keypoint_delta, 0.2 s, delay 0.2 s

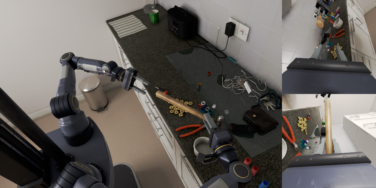R 151 644 443, -19 0 98, 0 -100 0, 24. L -95 680 692, 80 27 -53, -44 87 -23, 47. Camera 844, -12 72 69, 99 17 0

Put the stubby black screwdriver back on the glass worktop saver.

R500499500499476500499524500 L518510538480521503497553517
